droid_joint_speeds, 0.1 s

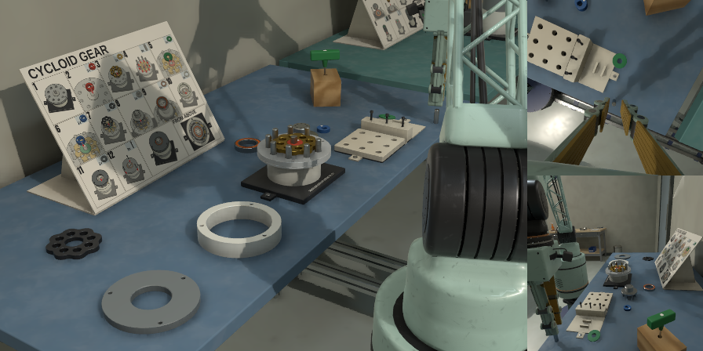R joints 135 44 86 0 50 -81, -588 -613 75, 0 0 -100, -81 -59 0, 29. Torso joints 31. Base. Camera 691 471 653, -52 -73 -44, -81 58 -2

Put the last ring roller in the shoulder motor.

[0.02, 0.06, 0.08, 0.00, -0.15, -0.02, 0.83, 0.000, 0.000, 0.000, 0.00]
